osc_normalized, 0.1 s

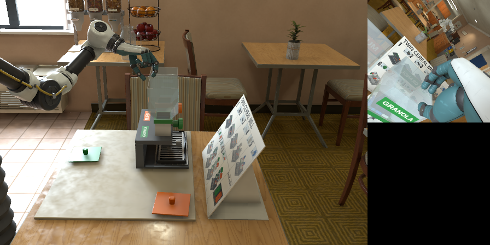R 571 -392 1119, -6 -44 -90, 39 -84 38, 22, tips 15 28 124, 24 65 125, 6 66 125, -10 40 65, -22 40 58. Base. Camera -535 -1000 1516, 84 35 -42, 40 -92 2

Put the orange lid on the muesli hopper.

[-0.056, -0.048, 0.010, 0.013, 0.015, -0.006, 0.49, -0.001, -0.016, 0.000, 0.003, 0.014, -0.002, 0.000, 0.012, 0.004, 0.000, 0.000, 0.000, 0.000, 0.000, 0.000, 0.000, 0.000, 0.000]
